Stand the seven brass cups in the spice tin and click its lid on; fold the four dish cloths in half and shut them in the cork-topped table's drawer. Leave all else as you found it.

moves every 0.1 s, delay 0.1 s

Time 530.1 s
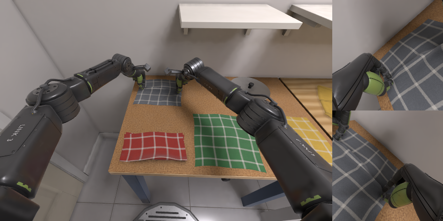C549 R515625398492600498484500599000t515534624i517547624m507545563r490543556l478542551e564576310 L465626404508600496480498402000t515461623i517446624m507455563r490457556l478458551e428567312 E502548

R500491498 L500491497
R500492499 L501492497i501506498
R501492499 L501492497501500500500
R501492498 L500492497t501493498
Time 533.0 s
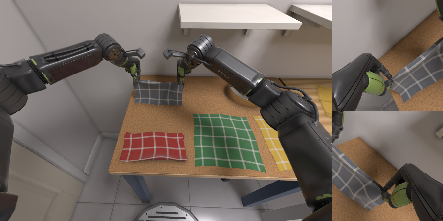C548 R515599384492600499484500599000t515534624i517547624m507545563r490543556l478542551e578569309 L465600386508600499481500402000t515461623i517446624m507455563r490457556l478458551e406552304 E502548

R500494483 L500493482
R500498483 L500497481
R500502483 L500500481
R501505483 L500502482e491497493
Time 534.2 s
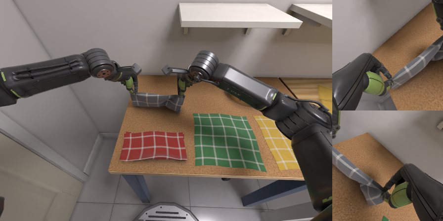C548 R515603365491600501484497599000t515534624i517547624m507545563r490543556l478542551e589574305 L465603365509600501481503402000t515461623i517446624m507455563r490457556l478458551e393552295 E502548

R500509488502500501500 L500510487502500500500
R500509488 L500510488
R501509488502501500500 L500510487502500499500
R501510488 L500510487
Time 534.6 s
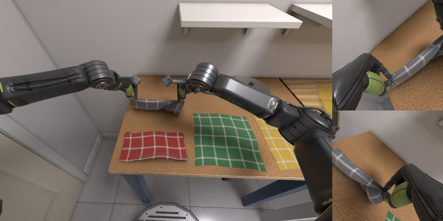C548 R514608360490599504485494599000t515534624i517547624m507545563r490543556l478542551e592578302 L464608360509599503481505402000t515461623i517446624m507455563r490457556l478458551e390555292 E502548

R500509488502500500500 L500510487502500500500
R500508488 L500509488502500500500
R500508488502500500500 L500508488502499500500
R500507488 L500508488
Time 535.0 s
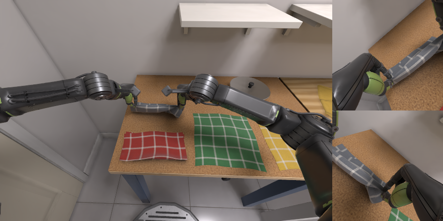C548 R515612355490599507485492599000t515534624i517547624m507545563r490543556l478542551e594581300 L464613355510599506481508402000t515461623i517446624m507455563r490457556l478458551e388558290 E502548

R500507488502500501500 L500507488502500500500
R500507489 L500507488
R500507489502500500500 L501507488502500499500e496503495
R501506488e502509493 L500507488e496502495
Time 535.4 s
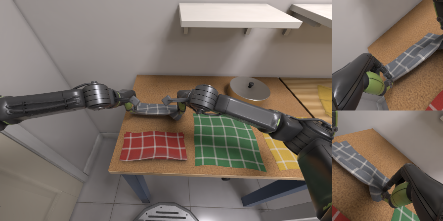C548 R514616351490599510485489598000t515534624i517547624m507545563r490543556l478542551e595584298 L464616351510599509482511402000t515460623i517446624m507455563r490457556l478458551e386560288 E502548

R501506488502500500500e502510493 L500507488502500500500
R500507488502500501500 L500507487502500500500
R500506488502500501500 L500506487502500499500
R500507488 L500506487502500499500
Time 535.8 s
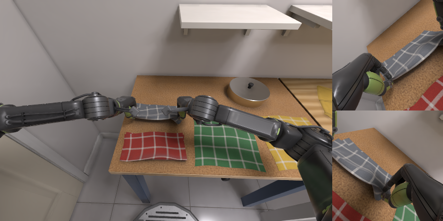C548 R514620346489599512486486598000t515534624i517547624m507545563r490543556l478542551e597588295 L464620346511599512482514403000t515460623i517446624m507455563r490457556l478458551e384563285 E502548

R500506488502500500500 L500506488502500500500
R500506489502501500500 L500506489502500500500
R500505490 L500505490
R500504492501500500500 L501504492501499500500
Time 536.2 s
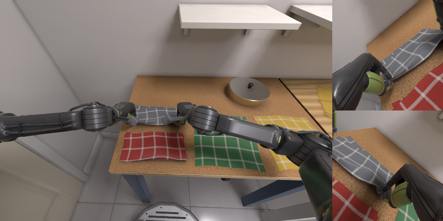C548 R514623342489598515486484598000t515534624i517547624m507545563r490543556l478542551e597591293 L464624341512598514482516403000t515460623i517446624m507455563r490457556l478458551e383566283 E502548

L501502495
R501500498 L501500497
hold
hold
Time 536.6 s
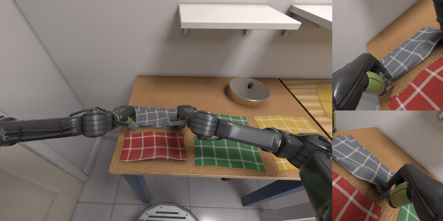C548 R514624340489598515486483598000t515534624i517547624m507545563r490543556l478542551e598591292 L464625340511598515483517403000t515460623i517446624m507455563r490457556l478458551e383566283 E502548

hold
hold
hold
R501499500 L501498500
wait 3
Rt501508498i501494498m500500501r500500501 Lt501495498i500504498m500500501r499501501
Rt500501500i499505501m500499505r500498503l501499503 L500498499t501503500i500497500m500501505r500502504l501502502
R501498499t500494500i498517501m499501507r500498505l501498507 Lt501512501i499488501m499501510r500502507l500501504
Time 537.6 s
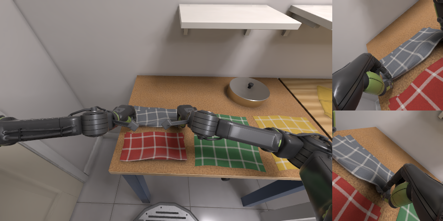C548 R514624341489598515486483598000t515534624i517548625m507545564r490542557l478541552e598591292 L464624340511598515483517403000t515461623i516445624m507456564r490458557l478459551e383566283 E502548

Rt500491501i498521501m499499509r500498508l500499505 Lt500515502i498486502m499500507r500502508l500502505
R500497499i498518500m500499507l500499503 L501498499m500500503l500501504
Ri499509500r500500504l500500502 L501497499m500500502r500501503l500500502
R500498499t500498500r500500502 Lt500502500i500498500m500500503r500500502l501500502
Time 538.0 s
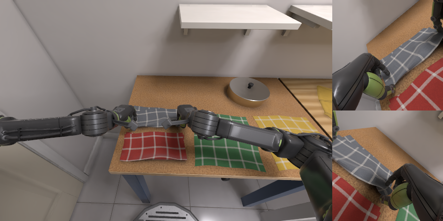C548 R514623341489598515486483598016t515525625i515569625m507544574r490540565l478539557e598591293 L464624340512598515483517403016t515475624i515432626m506456571r490460565l478461557e383566283 E502548

R500498499l500500502 L500498499m500500502
L500498499m500500502l500500502
R501497499 Ll500500502
hold
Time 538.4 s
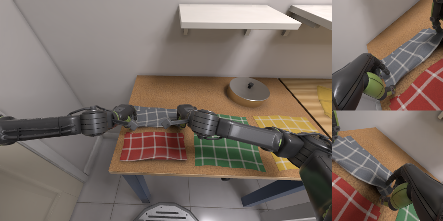C548 R514623341489598515486483598017t515525625i515569625m507544574r490540566l478539559e598591293 L464623340512598515483517403017t515475624i515430626m506456574r490460566l478460559e383566283 E502548

hold
hold
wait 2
R500495500 L501496500
R500489500499500500500 L501493500499501500500
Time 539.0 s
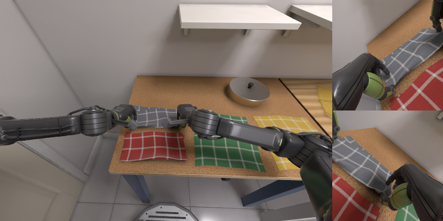C548 R515622341489598515486483598017t515525625i515569625m507544574r490540566l478539559e598590293 L464623340511598515483517403017t515475624i515430626m506456574r490460566l478461560e383566283 E502548

R501483500 L501489501498501500500
R503480499498500500500 L500487502497500501500
R508481498497500499500 L500486504496500501500
R515484496496499499500 L500486506496500501500
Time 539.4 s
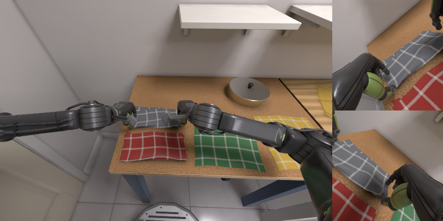C548 R515616341489599513486485598017t515525625i515569625m507544574r490540566l478539559e598586295 L464619341511599511482513402017t515475624i515430626m506456574r490460566l478461560e383562284 E502548

R523488493495499500500 L501488508496501501500
R529490492495500500500 L501490510496501501500e506488508
R532492491495500499500 L500492512495500501500
R531493491495500499500 L499494513496500501500
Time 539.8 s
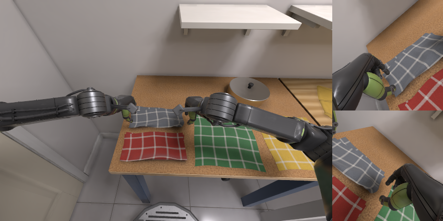C548 R524611338490599507485491599017t515525625i515569625m507544574r490540566l478539559e605582292 L464615344510599506481508402017t515475624i515430626m506456574r490460566l478461560e385559286 E502548

R526493492495499500500 L499496512496500501500
R521494493496499500500 L499497510497500501500
R515496495497500499500 L500497508498500501500
R510497496 L500498505
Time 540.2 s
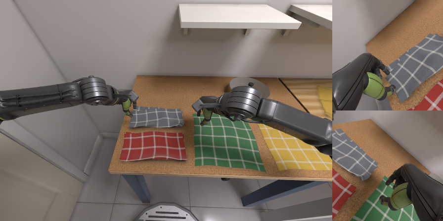C548 R536609335491600500484499599017t515525625i515569625m507544574r490540566l478539559e615577284 L463613349509600499481501402017t515475624i515430626m506456574r490460566l478461560e387556290 E502548

R505498498 L499498502499500500500
hold
R500499499
hold
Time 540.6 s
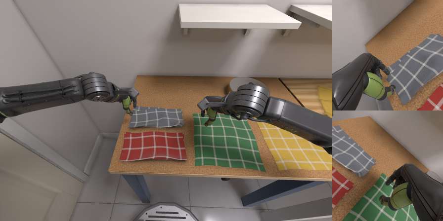C548 R538608334492600499485500599017t515525625i515569625m507544574r490540566l478539559e616576283 L463613351509600498481499402017t515475624i515430626m506456574r490460566l478461560e387556290 E502548

L500500500
L500504500
L501509501
L501513501
L500514502
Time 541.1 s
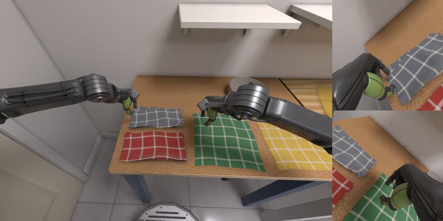C548 R538608334492600499485500599017t515525625i515569625m507544574r490540566l478539559e616576283 L463615351509600498481499402017t515475624i515430626m506456574r490460566l478461560e388557290 E502548

L500513501
L500511501
L500509500
L500506500
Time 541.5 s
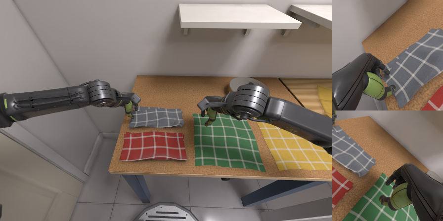C548 R538608334492600499485500599017t515525625i515569625m507544574r490540566l478539559e616576283 L463621352509600498481499402017t515475624i515430626m506456574r490460566l478461560e389560291 E502548

L500504500
L500504499
L500505499
L500504499
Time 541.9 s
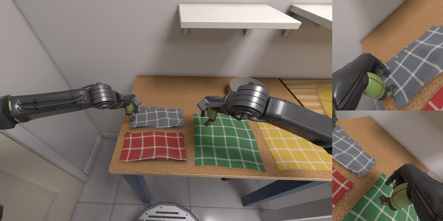C548 R538608334492600499485500599017t515525625i515569625m507544574r490540566l478539559e616576283 L463624352508600498481500402017t515475624i515430626m506456574r490460566l478461560e389561291 E502548

L500504499
L500504499
hold
hold
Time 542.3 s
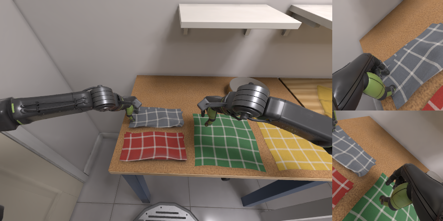C548 R538608334492600499485500599017t515525625i515569625m507544574r490540566l478539559e616576283 L463626352508600498481500402017t515475624i515430626m506456574r490460566l478461560e389563291 E502548

hold
L500499499
L500500499
hold
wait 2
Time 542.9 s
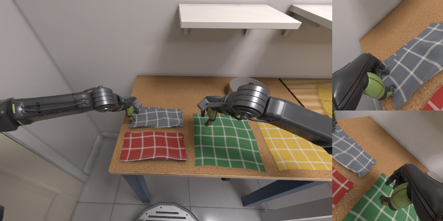C548 R538608334492600499485500599017t515525625i515569625m507544574r490540566l478539559e616576283 L463627352509600498481500402017t515475624i515430626m506456574r490460566l478461560e389563291 E502548

hold
L500500499
Lt500501500
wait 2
L500500501
L501500503
L501500504
L501500504
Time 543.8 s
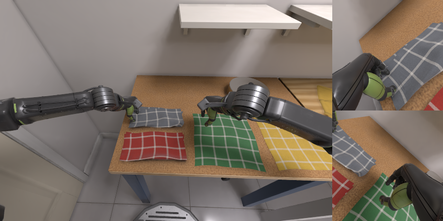C548 R538608335492600499485500599017t515525625i515569625m507544574r490540566l478539559e616576283 L463627353509600498481499402019t515478624i515431625m506456574r490460566l478461560e390563292 E502548

L500500505t501498500
L500500505
L501500504
L501500504t500497500e503498503
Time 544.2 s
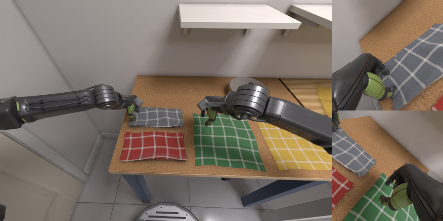C548 R538608335492600499485500599017t515525625i515569625m507544574r490540566l478539559e616576283 L464627355509600498481499402019t515478625i515431625m506456574r490460566l478461560e390563292 E502548

Lt500496500e502498502
hold
hold
hold
L500500502
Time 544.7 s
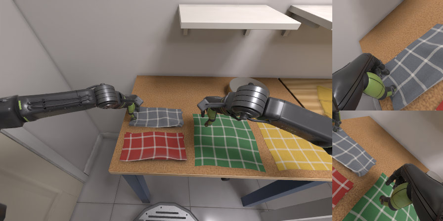C548 R538609335492600499485500599017t515525625i515569625m507544574r490540566l478539559e616577283 L464627356508600498481499402017t515476625i515431625m506456574r490460566l478461560e391563293 E502548

L501500504
L501500506t500497499
L501500506
L501500506
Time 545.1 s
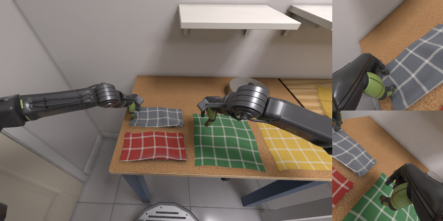C548 R538609335492600499485500599017t515525625i515569625m507544574r490540566l478539559e616577283 L464627358509600498481499402016t515475624i515431625m506456574r490460566l478461560e392563294 E502548

L501499505t499498500
L501499505t499499500
L501499505
Lt499500500
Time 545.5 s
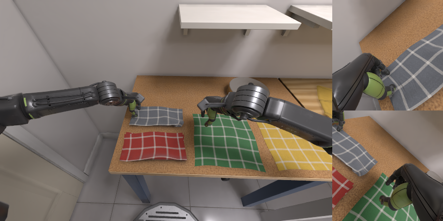C548 R538609334492600499485500599017t515525625i515569625m507544574r490540566l478539559e616577283 L464627360509600498481499402015t515474624i515431625m506456574r490460566l478461560e393563295 E502548

Lt500501500
hold
Lt500501500
Lt500501500i499499500
hold
L500500499t500502500
hold
L499500499i500499500
Lt501502500
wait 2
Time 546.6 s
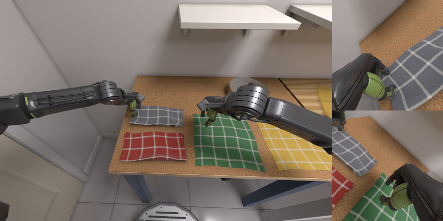C548 R538609334492600499485500599017t515525625i515569625m507544574r490540566l478539559e616577283 L464627361509600498481500402017t515476624i515431625m506456574r490460566l478461560e393563295 E502548

Lt500501501
L500498499t500498500i500503500m500500499
L500493499t500493499i501508499m500500497r500500498l501500498
L500488499t500490498i501510498r500500497
L500482499t500502500i500497500m500500501r500500501l500500501
L499480499r500500502
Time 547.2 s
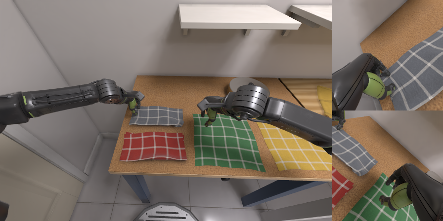C548 R538609334492600499485500599017t515525625i515569625m507544574r490540566l478539559e616577283 L464625361509600498481499402008t515470623i516437624m506456572r490460564l479461558e393562295 E502548

L498479498e498488499
L495479495t500503501
L490479492
L488481490
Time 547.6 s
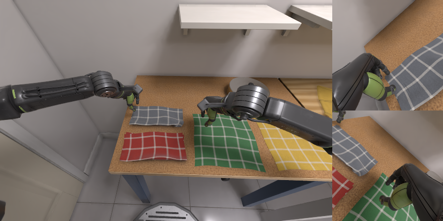C548 R538609334492600499485500599017t515525625i515569625m507544574r490540566l478539559e616577283 L463616359509600498481500402017t515476624i515431625m506456574r490460566l478461560e390557292 E502548

L488483491
L491487493
L493491494
L496494496
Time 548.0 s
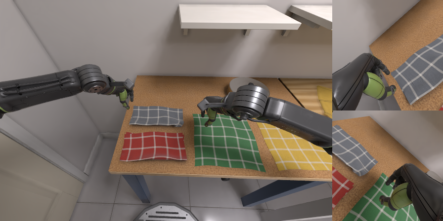C548 R538609334492600499485500599017t515525625i515569625m507544574r490540566l478539559e616577283 L458610356509600498481500402017t515476625i515431625m506456574r490460566l478461560e386555289 E502548

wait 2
L500499499
hold
E494500
E476501
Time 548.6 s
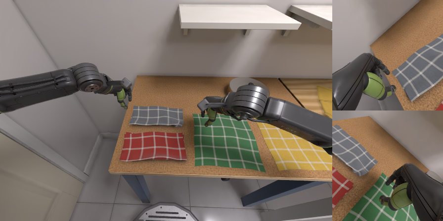C548 R538609334492600499484500599017t515525625i515569625m507544574r490540566l478539559e616577283 L458609355509600498481500402017t515476625i515431625m506456574r490460566l478461560e386554288 E502548

E448502
E416504
E386505
E362506
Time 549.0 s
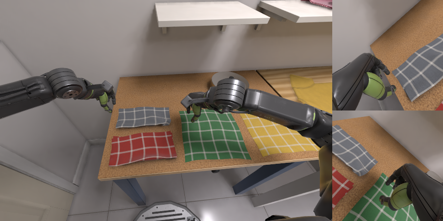C549 R519608339492600498467500595017t515525625i515569625m507544574r490540566l478539559e605576302 L437608346509600499499500400017t515476625i515431625m506456574r490460566l478461560e378554267 E492548

E346507
E338508
E340508
E350507
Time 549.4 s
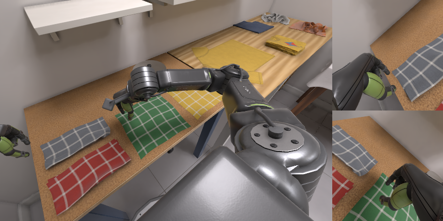C551 R444608325496600493414500550017t515525625i515569625m507544574r490540566l478539559e533576353 L377608276507600505564500423017t515476625i515431625m506456574r490460566l478461560e385554178 E451550

E369506
E395504
E427503
hold
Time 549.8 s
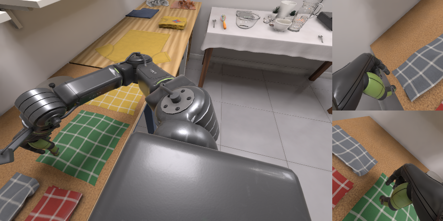C552 R404607282500600492400500498017t515525625i515569625m507544574r490540566l478539559e465575352 L372607205503600508595500468017t515476625i515431625m506456574r490460566l478461560e430553125 E420552

hold
hold
hold
hold
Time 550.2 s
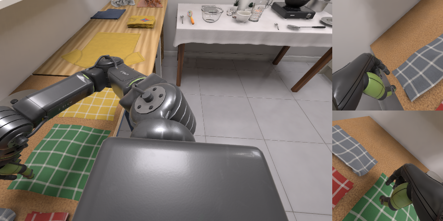C552 R400607272501600492401500488017t515525625i515569625m507544574r490540566l478539559e454575348 L376607193502600509597500478017t515476625i515431625m506456574r490460566l478461560e441553119 E414552

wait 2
E504500
E520500
E547499
E578498
E609497
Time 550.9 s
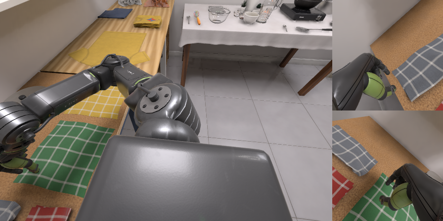C552 R405607283500600492400500499017t515525625i515569625m507544574r490540566l478539559e467575353 L372607207503600508594500467017t515476625i515431625m506456574r490460566l478461560e428553126 E420552

E634497
E651497
E660496
E660496
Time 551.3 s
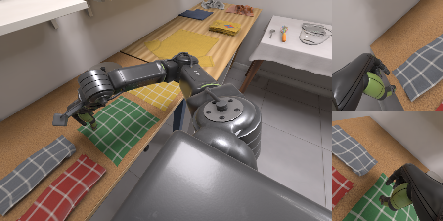C552 R439608322496600493411500545017t515525625i515569625m507544574r490540566l478539559e526576355 L375608269507600506569500427017t515476625i515431625m506456574r490460566l478461560e388553172 E448551

E650496
E632497
E605498
E573499
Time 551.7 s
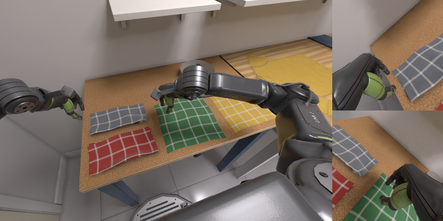C551 R513608340492600497462500593017t515525625i515569625m507544574r490540566l478539559e601576308 L431608343509600500504500400017t515476625i515431625m506456574r490460566l478461560e376554261 E489550

hold
hold
hold
hold
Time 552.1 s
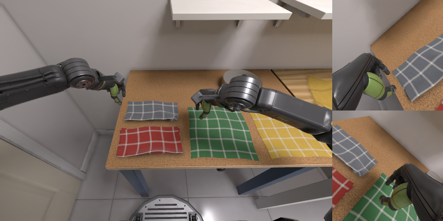C550 R534608336492600499481500598017t515525625i515569625m507544574r490540566l478539559e614576288 L453608354509600498485500401017t515476625i515431625m506456574r490460566l478461560e384554284 E500550

hold
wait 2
B499499500
B496494500
B491487500
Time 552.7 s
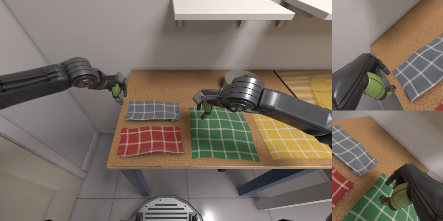C550 R534608336492600499481500598017t515525625i515569625m507544574r490540566l478539559e614576287 L453608354509600498485500401017t515476625i515431625m506456574r490460566l478461560e384554284 E500550

B486479500
R504499497500500501500 B481472500
R503499498 B476464500
B471459501
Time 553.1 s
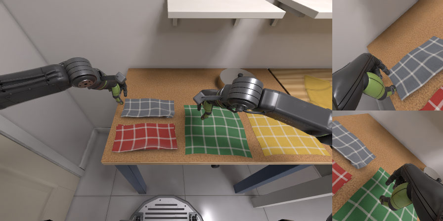C551 R535608335492600498481500598017t515525625i515569625m507544574r490540566l478539559e615576286 L454608354509600498485499401017t515476625i515431625m506456574r490460566l478461560e385554284 E500550

B468453501
B465449500
B463445500
B461444501
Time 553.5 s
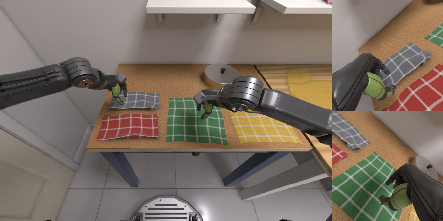C551 R534608336491600498481500598017t515525625i515569625m507544574r490540566l478539559e618576285 L454608354509600498485500401017t515476625i515431625m506456574r490460566l478461560e388554282 E500550

B461443501
B460442500
B461443500
B462445501
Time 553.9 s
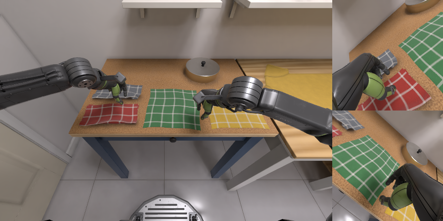C550 R534608336491600498481500598017t515525625i515569625m507544574r490540566l478539559e614576287 L453608354509600498485500401017t515476625i515431625m506456574r490460566l478461560e384554284 E500550

B464447501
B467452500
B471457500
B474462500
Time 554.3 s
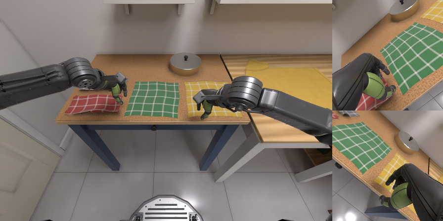C550 R534608336491600498481500598017t515525625i515569625m507544574r490540566l478539559e615576286 L453608355508600498485500401017t515476625i515431625m506456574r490460566l478461560e386554283 E500550

B479468501
B484476500
B489484500
B494491500
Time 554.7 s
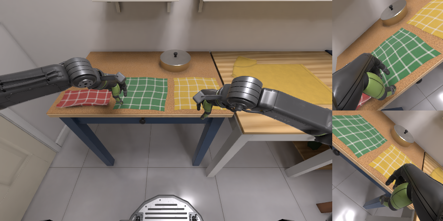C550 R533608336491600498481500598017t515525625i515569625m507544574r490540566l478539559e613576288 L453608355508600498485500401017t515476625i515431625m506456574r490460566l478461560e384554284 E500550

hold
hold
hold
hold
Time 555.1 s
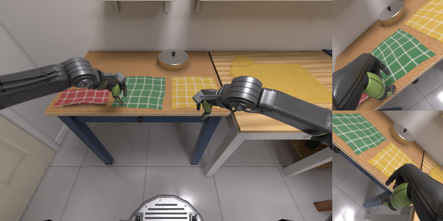C550 R534608336491600498481500598017t515525625i515569625m507544574r490540566l478539559e614576287 L453608354509600498485499401017t515476625i515431625m506456574r490460566l478461560e384554284 E500550

hold
R502499500t500494500i500506500 L501499497501498499500t500506500i500494500
R503499502t500492500i500508500 L501500496502497498500t500514500i500486500
R504499504 L501501493503495496500
